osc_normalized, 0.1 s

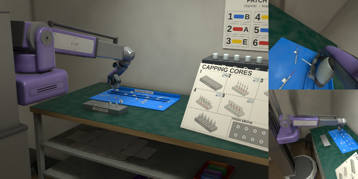R 711 138 833, -7 -12 -99, 13 98 -13, 0, tips 18 37 104, 20 57 103, 7 33 75, -8 29 69, -17 31 61. Base. Camera -752 -1071 1341, 78 57 -26, 59 -81 0

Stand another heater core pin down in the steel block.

[-0.074, -0.068, 0.021, -0.109, -0.057, -0.145, 1.00, 0.000, 0.000, 0.000, 0.000, 0.000, 0.000, 0.000, 0.000, 0.000, 0.000, 0.000, 0.000, 0.000, 0.000, 0.000, 0.000, 0.000, 0.000]
